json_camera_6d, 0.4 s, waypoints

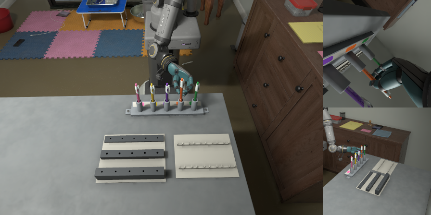R 68 -54 675, -14 79 -59, 99 10 -9, 5, tips 13 31 105, 20 49 106, 6 48 106. Base. Camera 602, -2 -62 -79
{"arm": {"position": [0.068, -0.054, 0.675], "rotation": [0.013, 0.598, 0.801, 0.990, 0.103, -0.093], "gripper": 0.005, "thumb": [0.013, 0.031, 0.105], "index": [0.020, 0.049, 0.106], "middle": [0.006, 0.048, 0.106]}, "base": [0.000, 0.000, 0.000]}

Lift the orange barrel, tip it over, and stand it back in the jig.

{"arm": {"position": [0.069, -0.042, 0.691], "rotation": [0.014, 0.598, 0.801, 0.990, 0.103, -0.094], "gripper": 0.000, "thumb": [0.013, 0.040, 0.102], "index": [0.019, 0.045, 0.104], "middle": [0.006, 0.044, 0.104]}, "base": [0.000, 0.000, 0.000]}
